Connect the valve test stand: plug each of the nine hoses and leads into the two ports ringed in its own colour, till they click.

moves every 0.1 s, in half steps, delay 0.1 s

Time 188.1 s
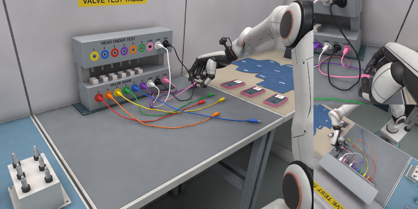C527 R543605502456587477452499588000t525551655i526580656m509564589r486561579l469559572e584521391

R596512415497488500500t501508497i502493497
R596510415497488500500i502492496
R595510417497488500500t501509496i502491496
R594512420496488498500i501491496
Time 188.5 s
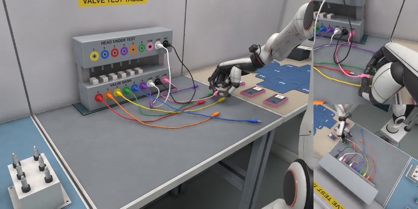C527 R564608485457587474446498584000t525552655i527580656m509564589r486561579l469559572e591516382

R586518429496490498500t500507497i500493497
R562526449497492500500t500502499i500498499
R534532469497492500500t500499500i501501500
R513524487t500499500i501501500
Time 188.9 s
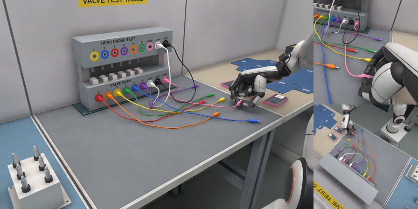C527 R582612470459587472441498581000t525551655i526580656m509564589r486561579l469559572e596514377

R503512495t500498500i500502500
Rt500498500i500502500
Rt500494500i499506500m500499503r500499502l500499502
Rt500493500i499507500m500499508
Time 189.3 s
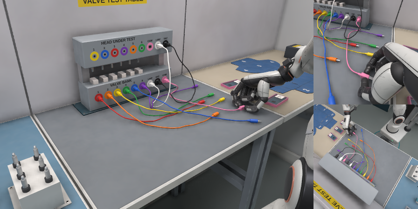C527 R584615468460587470440499580003t525549655i526583657m509564589r486561579l469559572e598515379

Rt499494500i498504500m500498510r500498508l501497507
Rt499496500i499501500m500499510r500498506l501499504
R500498500m500500507r500499504l502497505
R500492500m500500503r500500503l501498504
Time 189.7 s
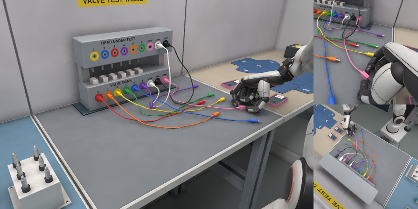C527 R584615468460587470439500580011t525543654i525588657m509561600r486558586l469556578e597515379

R499482498t500501500m500500503r500500503
R499468498t500503500r500500503l501500503
R499458498500504500500t500503500r500500503
R499452496496520495500r500500503l500501502
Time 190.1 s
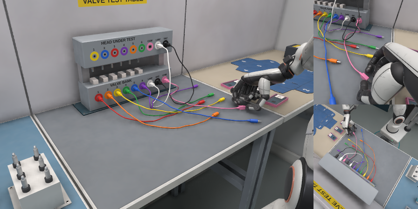C527 R584612468460587470439500580011t524543655i525588657m509561605r486558590l470554582e597514377

R499450493494540492500t500501500
R498452491493554488500r500499502
R497460490490562488500
R495470491488562489500
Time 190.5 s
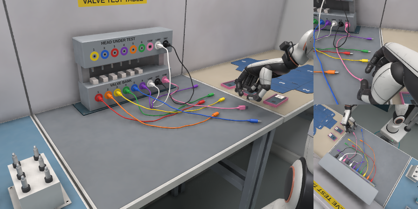C527 R584602468458588477463507593009t524545655i525588657m509561605r486557593l469555584e591508364

R494476492490560490500
R492482494491556492500
R492484494492554494500
R493488495493552495500
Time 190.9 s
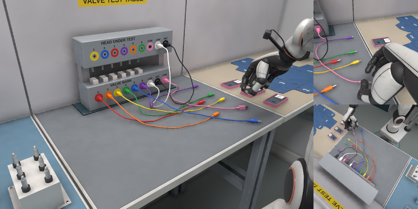C527 R582596467455589489509516598009t524545655i525588657m509561605r486557594l469555584e583504347

R492490494492548496500
R492492494493546498500
R493494495496546498500
R492496494496546498500
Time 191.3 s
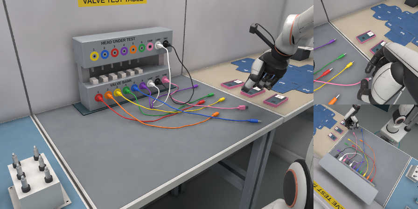C527 R581594466454589501545522587009t524545655i525588657m509561605r486557594l469555584e580503337

R491496495494546499500
R491496495497546500500
R491500495497546500500
R489500496497548500500
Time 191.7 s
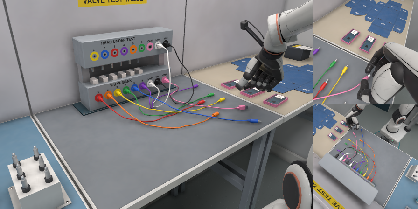C527 R580593466457589516573524564009t524545655i525588657m509561605r486557594l469555584e579503331

R489500496499552498500
R488502495500554497500
R485504494502558496500
R485504497502564496500
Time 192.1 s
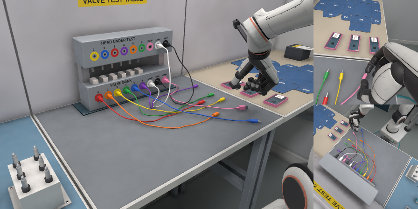C527 R578593466467589531592524531009t524545655i525588657m509561605r486557594l469555584e580503331

R483508498501566494500
R482510497501566492500
R482512497501566492500
R482514500500566490500
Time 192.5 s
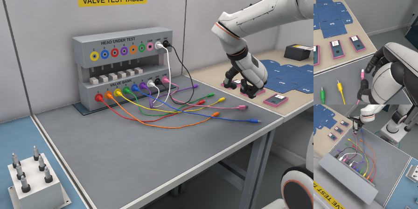C527 R576594465490589544597519483009t524545655i525588657m509561605r486557594l469555584e578503343

R483516501498566488500
R483518501497566487500
R484520503495568488500
R485524504494566489500
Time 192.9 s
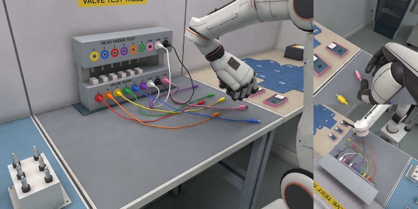C527 R573597465520588542578512438009t524545655i525588657m509561605r486557594l469555584e569508364

R488526505491566489500
R491528505491564489500
R497530505494554492500
R503530503495542497500
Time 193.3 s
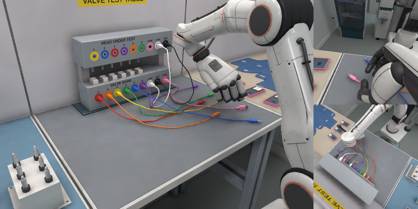C527 R572601465545587521538502408009t524545655i525588657m509561605r486557594l469555584e562521387

R504520499497524500500
R504510499
R502502499
hold
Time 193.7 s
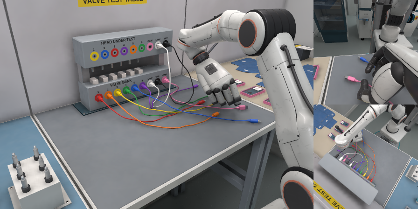C527 R572606465549587509519500402009t524545655i525588657m509561605r486557594l469555584e561527396

hold
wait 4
R503498497
hold
hold
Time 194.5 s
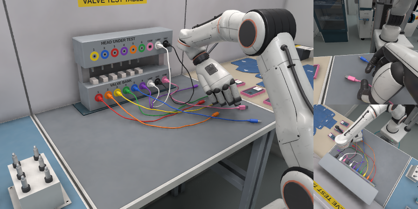C527 R572606465549587510520500402009t524545655i525588657m509561605r486557594l469555584e561527396

hold
R515506503500502500500
R531516506
R539526509
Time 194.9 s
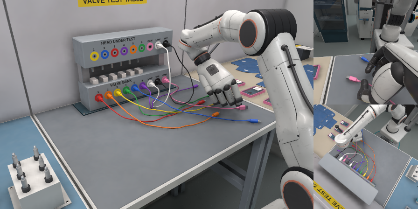C527 R575607466549587509519500402009t524545655i525588657m509561605r486557594l469555584e562527396

R539530509t500502500i500497500
R527530504t500505500i500495500
R511526501i501495500
R502520499i501495500
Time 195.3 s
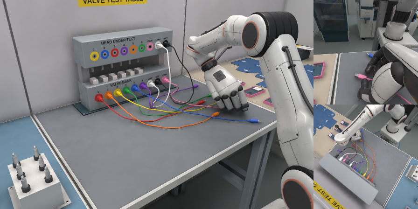C527 R581614467549587509518499402004t524548655i525585657m509561605r486557594l469555584e564529398

R500512497t500503500i501495500
R500504497i500495500
Rt500498500i500499499
Rt500504498i501495497m500500499r500501498l501500499
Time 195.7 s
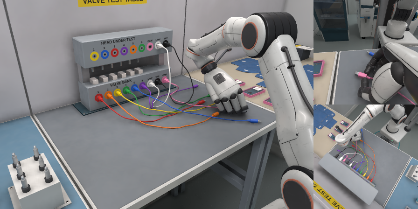C527 R581616468549587509519500402000t525550655i526581657m509561605r486557594l469555584e564529399

R502504499500500500500t501509495i502490494m500500496r500500496l501501496
Rt501514494i502487493m500500495r500500496
Rm500500495r500500496l501501496
Ri503487494m500500495r500500496l501501497
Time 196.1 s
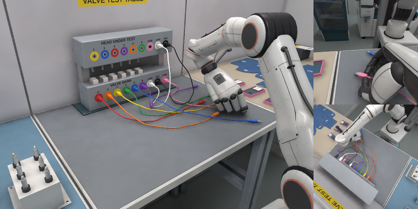C527 R581616468549587509519500402000t525551653i526579656m509562601r486557590l470556581e564529399

R500500497t501512496i503488494m500500496r500500496l501501497
R500496497t501510497i502489495m500500496r500501496l500501497
R500490497t500509497i500490495m500500496r500501496l500501497
R500482497t500507498i499492496m500500496r500501496l500501497
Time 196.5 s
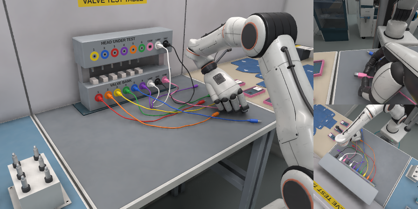C527 R581616468549587509518500402000t525552653i527579657m509562595r486558585l470558576e564529399

R502476499t500503499i500495497m500500496r499501496l500501497
R502468499t501502500i501496498m500501497l500501497
R497456497t501502499m500502498r499502498
R480442485507490505500i501497498
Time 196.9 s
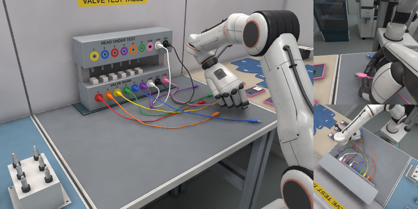C527 R581610467549587509519500402000t525551654i526579657m509562590r486559580l469559573e565528398

R461434472513476510500r500502499
R441426460517466517500t501504498i501495497
R427426456518462522500t501506498i501494497
R419426455519458526500
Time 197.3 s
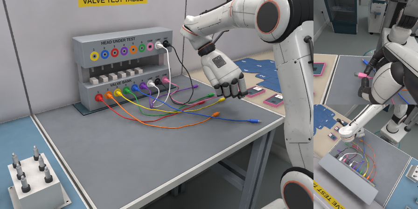C527 R571596462537589527537513408000t525551654i526579657m509564589r486560579l469559572e565517382

R416430461518454532500t500507497i501493496
R419434468518452532500
R421440477518452534500t501508497i502491495
R426448486516454536500i502491496
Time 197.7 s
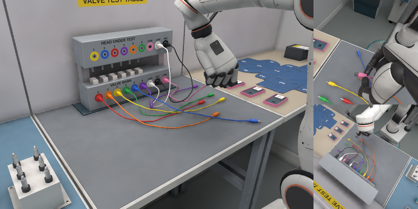C527 R550581456503588548561536430000t525551653i526579656m509564589r486561579l469559572e570506357

R432452494516454536500
R439456501518454537500
R442462509516454538500
R446468516515454540500
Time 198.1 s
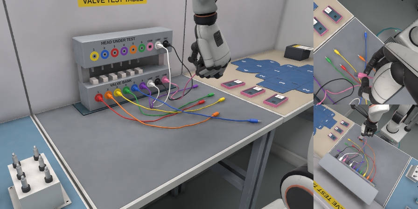C527 R533570455463576553568561459000t525551654i527579657m509564589r486561579l469559572e578503341

R449472524513456541500
R456478531512456542500
R458480540510456544500
R461486547507456543500
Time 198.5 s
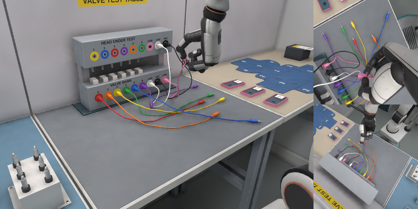C527 R519564460427555540555583486000t525551654i527579657m509564589r486561579l469559572e581503336

R462490555506456545500
R463496562501458546500
R465498568498460545500
R468502571497464541500
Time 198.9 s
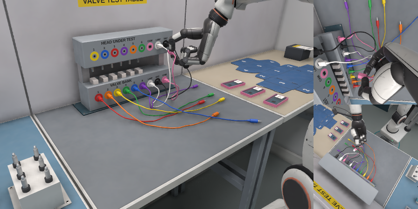C527 R508560470404527513527596502000t525551654i527579657m509564589r486561579l469559572e578504351

R469508569495466535500
R471510563494472528500
R475512557494480521500
R479510543496488514500
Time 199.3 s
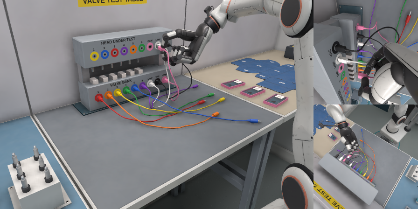C527 R501560483401505489504600501000t525551654i527579657m509564589r486561579l469559572e576513379

R488508526
R495500512
R498498504
hold
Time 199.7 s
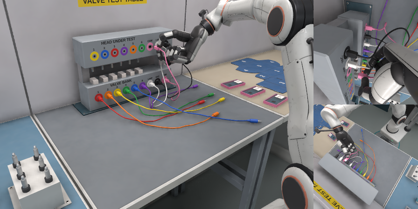C527 R498561488401500485500600500000t525551654i527579657m509564590r486561579l469559572e574520389

hold
R500500500500502500500
R498500501496502498500
R496500501491502495500
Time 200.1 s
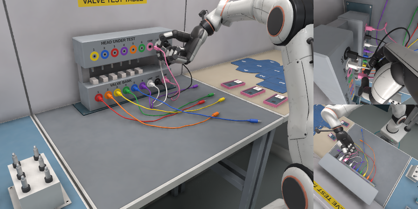C527 R498561488401500486500600500000t525551654i527579657m509564590r486561579l469559572e574520389

R494500505491502495500
R492500506492502496500
R492500506495502497500
R492498506
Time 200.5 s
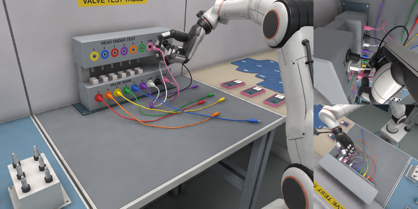C527 R496562490401503488504600493000t525551654i527579657m509564590r486561579l469559572e573522392

R492498506
R495498507t501507498i501492496m500501499
R495498507500500500500t500504499i500495497r499501499
R495498504t500503499i500495498r499501500
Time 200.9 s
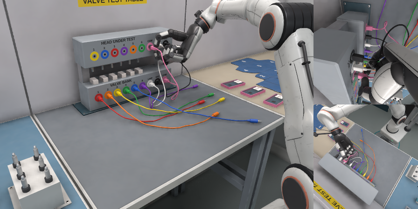C527 R495562492401504488505600492000t525551654i527579657m509564589r486561579l469559572e572524394

R497498503m500499501l500500501
Rt501505499
Ri501493497
Rt502507498i502492496l501500500
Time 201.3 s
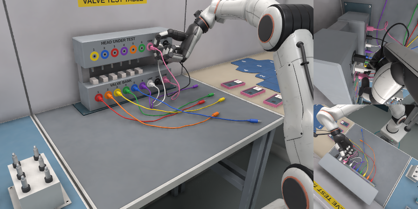C527 R495562492401504488505600492000t523551654i526579657m509563590r485561580l468559573e572525395

Rt502507497m500501499
Rt502508497i502491495
Rt502509497i501490495
hold
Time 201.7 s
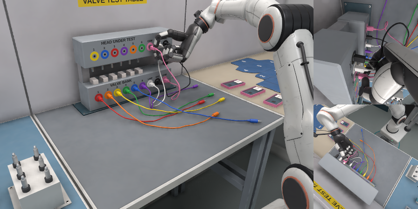C527 R494562492401504488505600492000t524552654i526579657m509564589r485561580l469559573e572525395

hold
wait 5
R497498500t502510496i502488494m500499501
R497498500500498500500t503517493i504482490
R497496503499498498500t503519491i504480488
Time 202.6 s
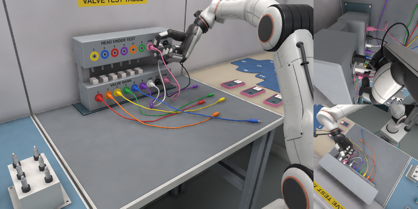C527 R494562492401504488505600492000t523552654i526579657m509564589r485561580l469559573e572525395

R495496504t504519491
R494498502
R497498503
R495498504
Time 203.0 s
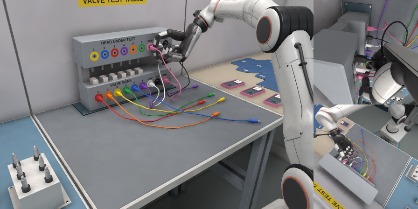C527 R494562493401504487505599491000t523553654i527579657m509564590r485561580l469559573e572526396

R497498503500500500500
R496498501
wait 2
R498500501m500500499
R500500500t503514494i502485491m500499503r500499502l501499502
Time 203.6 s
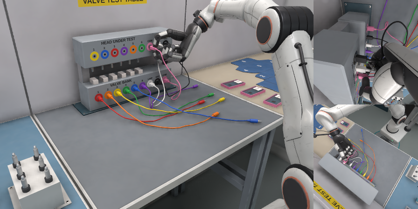C527 R494562493401504488505599491000t523553654i527579658m509564590r485561580l469559573e572526396

Rt502504498i500496496m500498510r501495505l501499503
R502500499t501497501i499504499m499499510r501497511l501497510
Ri499505499m499500510r500498510
R503500495t502497501i499505500
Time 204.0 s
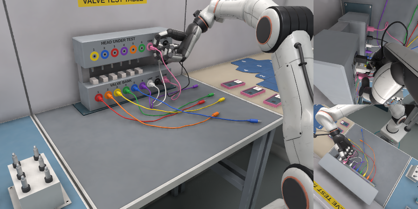C527 R494562493401504488505599491000t523551654i526582656m509562599r486557589l470556580e572526396

R510500490i499502500m500501506r500500503l500500503
R514500486t501501500i500497500m500500505r500500502l501499502
R514502486t499502500i500495500m500500502
R513500487t499501500i500495500
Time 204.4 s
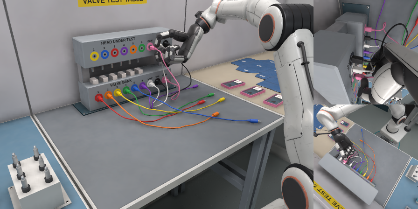C527 R496562491401504488505599491003t525549655i525584657m509562606r486557594l470555585e572524395

Ri501495500
Ri501495500
R498496501i501494500
R497494503i500494500
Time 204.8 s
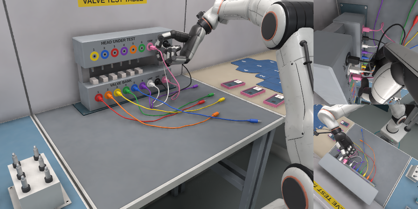C527 R497563490401504488505599491000t524549655i526578657m509562606r486557594l470555585e573523393

R493496504i500494499
R489498506t501500500i500498499
R488500507t503509497i502492495m500500498r500500498l500501498
R488498507t505518492i503484489m500499495r500500496l500500496
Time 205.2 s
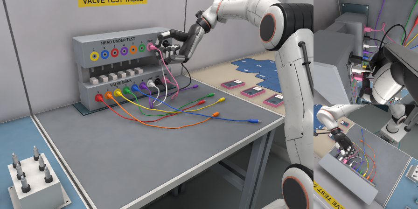C527 R496562492401504488505599491000t521550653i526574657m509562606r486557594l470555585e573524395

R488494507t507523489i505478485r500500496l501500496
R491492505m500500495r500500496l501501496
R495494504i504477484m500500495r500500496l501501496
Rt507522489r500501496
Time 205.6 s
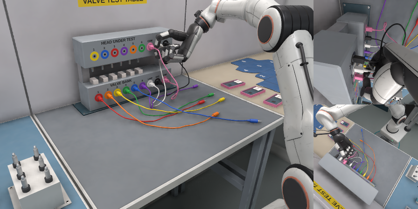C527 R495562492401504488506599491000t520553653i526575658m509561599r486557588l470556579e572525396

R494494502t507523489m500500496r500501496l500501497
Ri505476483m500500496r500501496l500501497
Rt507522489i505476484
R497498500t506515492i503485488m500500501r500500501l501499501
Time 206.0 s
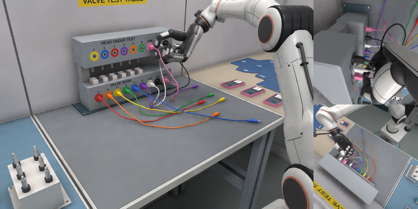C527 R495562493401504488506599490000t520554654i526575658m509561594r486558583l470558575e572525396

R500500497t505500499i500501495m500500507r500499503l501499505
R503500497t503490502i498513498m500500509r500499508l500499505
R506500495500500500500t503488503i497515500m500501509
R510500490t503488503i497513502m500500503r499501505l500499502
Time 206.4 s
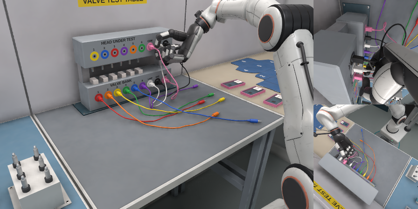C527 R496562492401504488505599491001t522550654i526583655m509561602r487556589l470556580e572525395

R513496481t502494500i499504501m500501503r499500503l500500502
R520492471t500500499r500500503l500500502
R526484463i500499500r500500502l500500503
R533472455
